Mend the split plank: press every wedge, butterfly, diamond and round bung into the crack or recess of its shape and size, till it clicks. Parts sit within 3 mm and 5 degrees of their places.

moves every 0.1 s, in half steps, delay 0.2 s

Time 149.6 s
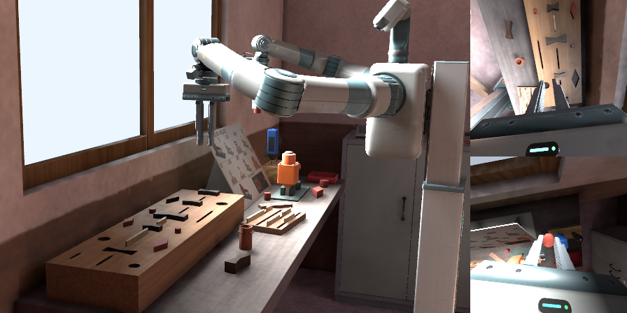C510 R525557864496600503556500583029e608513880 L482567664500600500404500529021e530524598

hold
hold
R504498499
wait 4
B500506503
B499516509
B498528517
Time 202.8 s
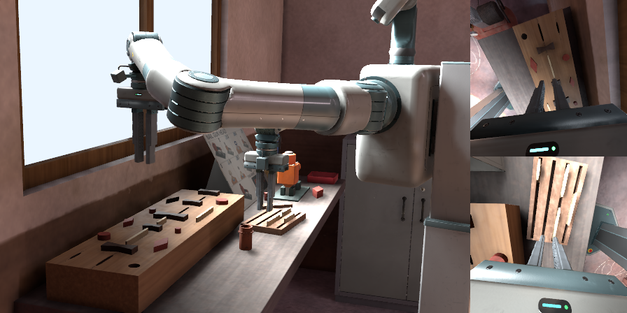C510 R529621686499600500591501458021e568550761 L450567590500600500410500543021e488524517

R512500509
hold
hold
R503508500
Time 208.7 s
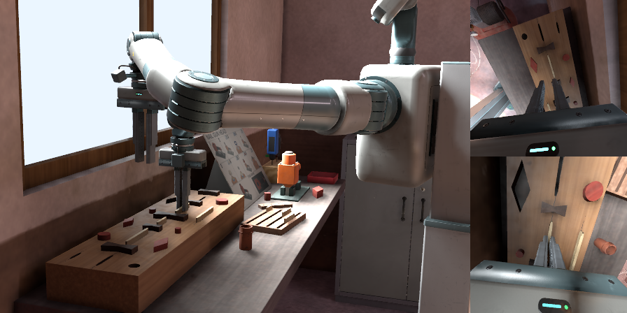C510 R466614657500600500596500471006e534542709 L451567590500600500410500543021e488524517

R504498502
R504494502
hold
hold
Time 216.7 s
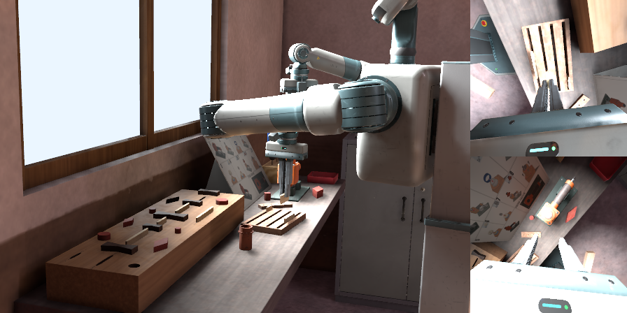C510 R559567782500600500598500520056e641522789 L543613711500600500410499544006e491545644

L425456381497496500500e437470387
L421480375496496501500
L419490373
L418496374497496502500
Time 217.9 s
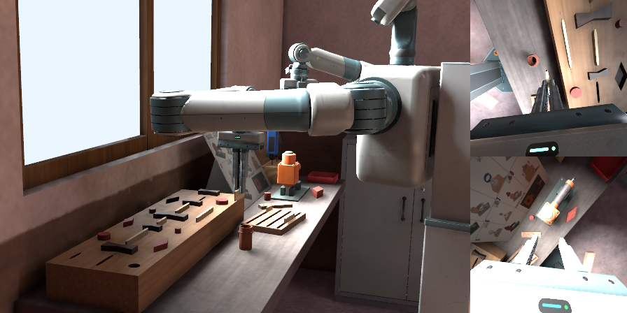C510 R559567782500600500598500520056e641523789 L506600656500600498408500539006e468536581

L418498374
L419498373497496500500
L418498374498496501500
L419500373498496501500
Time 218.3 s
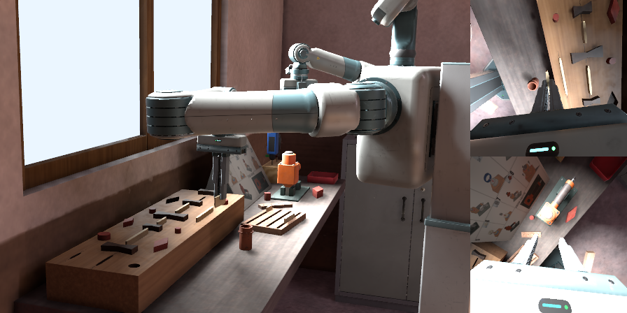C510 R559567781500600500598500520056e641523789 L492600636499600497407500537006e470535557

L418500374497496502500
L419498373e556490387
L421498375497496502500e558488396
L421498375
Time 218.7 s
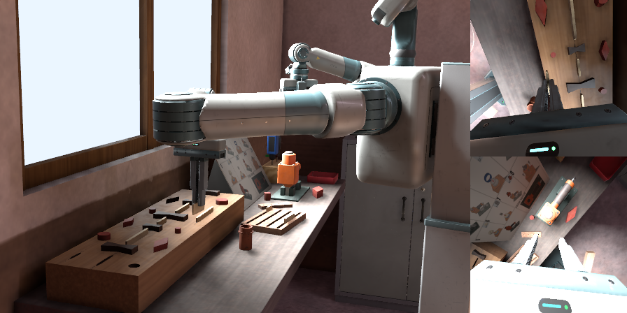C510 R559567781500600500598500520056e641523789 L479600617499600496406501535006e478534534

L421498375498496501500
L418498374498496501500
L418498374497496502500
L419498376497496502500
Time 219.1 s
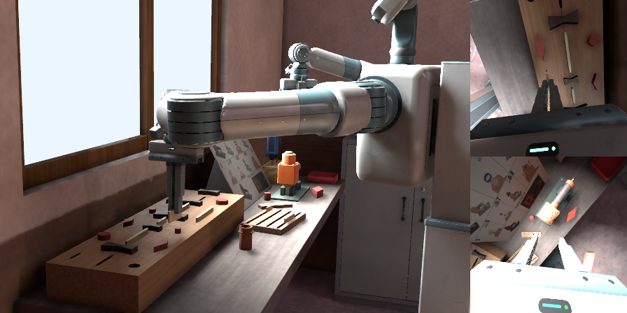C510 R559567781500600500598500520056e641522789 L466600597499600495406501534006e487533518

L421498375
L421498375497496502500
L421498375
L424504380497496502500
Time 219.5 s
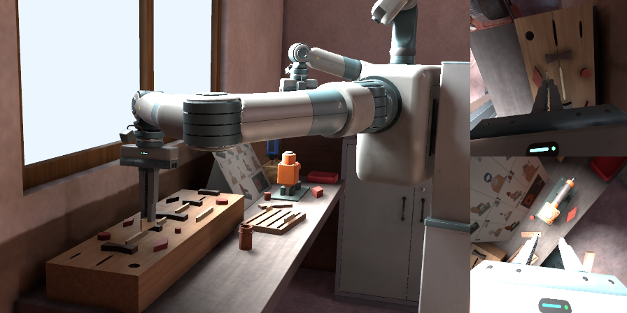C510 R559567781500600500598500520056e641522789 L452600578499600494405501532006e495532507

L430510390
L445526414
L462536441
L481538467
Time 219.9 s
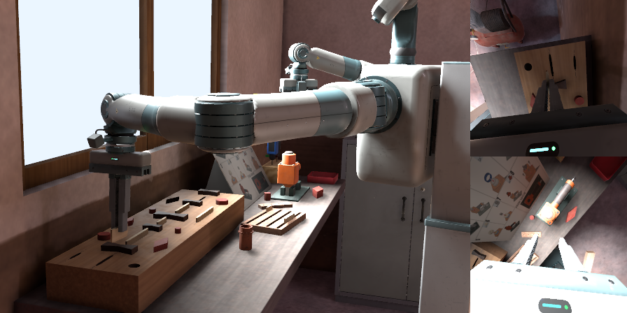C510 R559567781500600500598500520056e641522789 L439601559499600493405501530006e500532502

L492532486
L499520496
hold
L503502500
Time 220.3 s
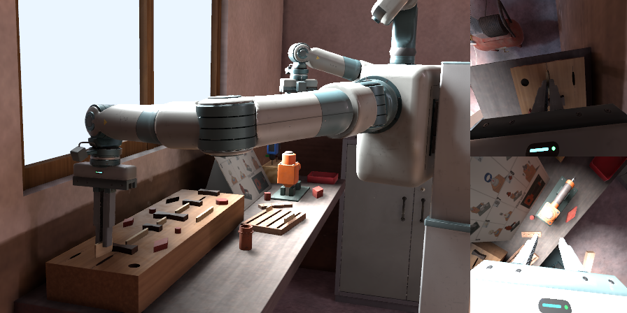C510 R559567781500600500598500520056e641522789 L434607551498600493404501530006e501533502

hold
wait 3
L504498502
hold
hold
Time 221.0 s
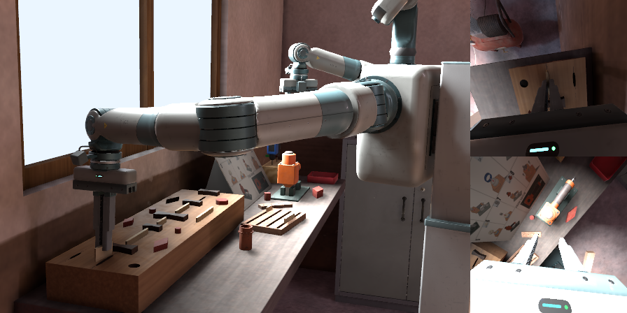C510 R559567781500600500598500520056e641522789 L434608551498600493404500530006e501533502

hold
L502502503500498500500
L504506505
L504508509
L504510509
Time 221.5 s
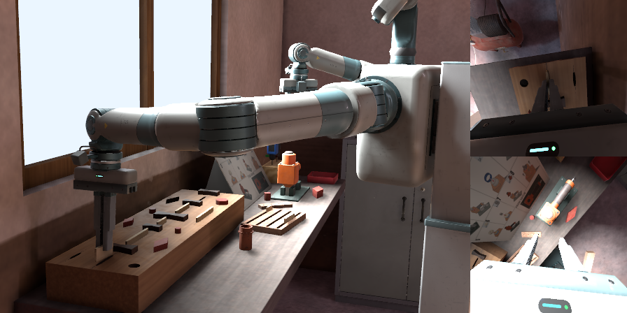C510 R559567781500600500598500520056e641522789 L434608551498600493404500529006e501534502

L504510505507500500500
L502510499513500498500
L502512496515500497500
L500516497
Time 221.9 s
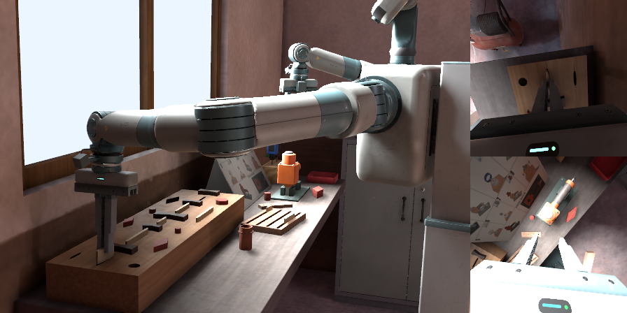C510 R559567781500600500598500520056e641522789 L434610552498600493404500529006e501534502

L502520499
L503522500
L503522500
L503524500
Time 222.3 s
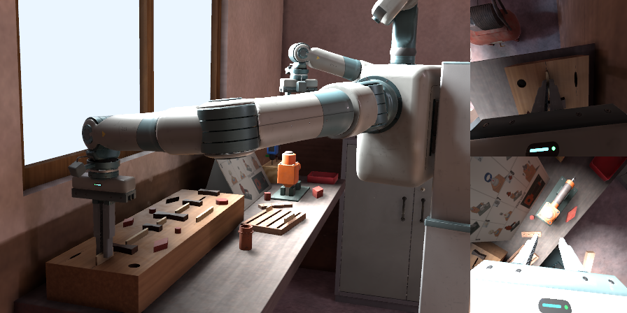C510 R559566781500600500598500520056e641522789 L434613552500600499404500529006e502534501

L503528500
hold
L503512500
L503496500
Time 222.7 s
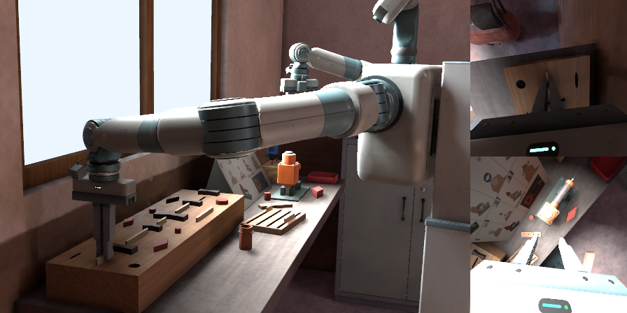C510 R560567781500600500598500520056e641522789 L434614552499600500404499529006e502535501

L503494500
L503492500
hold
hold
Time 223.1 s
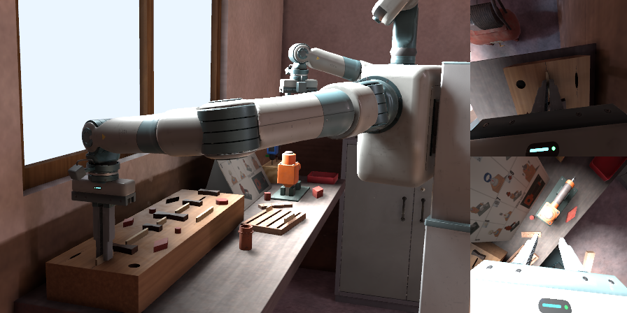C510 R559567781500600500598500520056e640522789 L434614552500600500404500529006e502535501

hold
hold
L503496500
hold
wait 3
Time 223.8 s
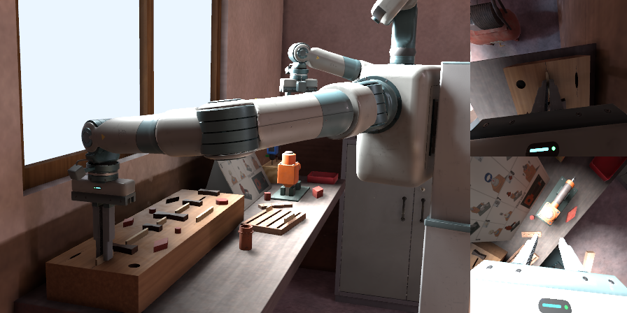C510 R559566781500600500598500520056e641522789 L434614552500600500404500529006e502535501

hold
hold
hold
L503496500500500500510
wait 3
L502496499
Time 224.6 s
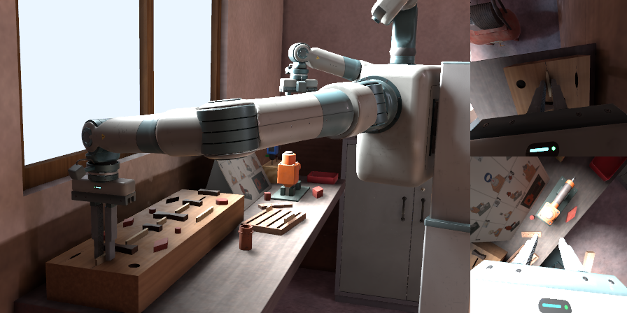C510 R559566781500600500598500520056e641522789 L434613552500600500404500529016e502535501

L502482499
L504466502
L508452507
L516450518500500500505
L535464541500502500500
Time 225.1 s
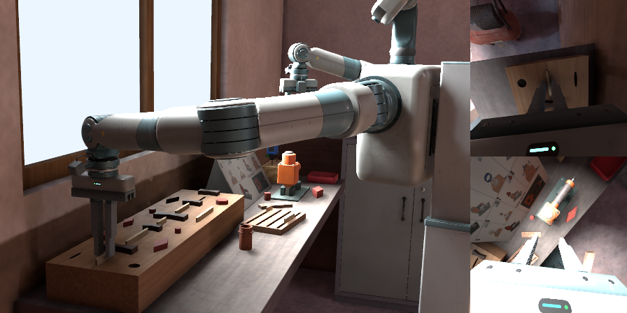C510 R559567781500600500598500520056e641522789 L434611552500600500404500529016e502534501

L553480565
L571490590
L582496606500504500500
L588498614
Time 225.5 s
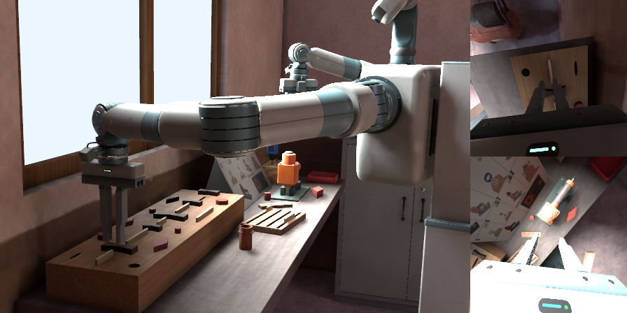C510 R559567781500600500598500520056e641522789 L440605559500600500404500529021e502533500

L591498617502504499500
L591498617502504499500e459506542
L591498617
L591498617502504499500
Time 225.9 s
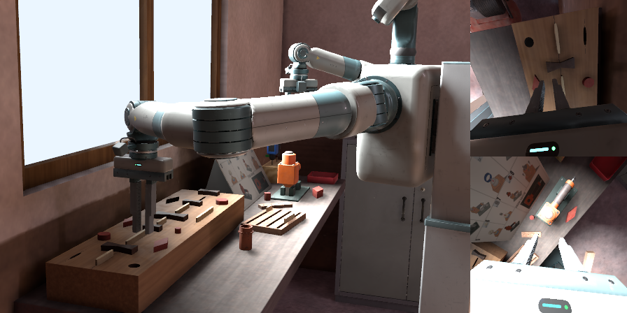C510 R559567781500600500598500520056e641522789 L453605577499600499405500531021e499534504

L592498616
L592498616502504499500
L592498616
L591498617502504499500e436516599
